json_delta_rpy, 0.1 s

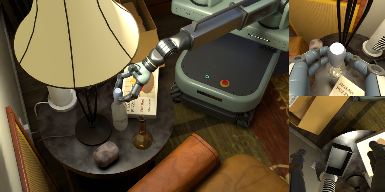R 520 -422 788, 0 0 -100, 0 100 0, 126, tips 0 -75 146, 12 74 147, -12 74 147. L 822 -212 804, 67 -46 -58, -56 -83 0, 27, tips 0 22 145, 12 -23 146, -12 -22 146. Camera 1704 341 2279, -51 -26 -82, -44 90 -1

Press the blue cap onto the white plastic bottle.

{"left": {"position": {"x": -0.3, "y": 0.1, "z": 2.9}, "grip": 0.10}}
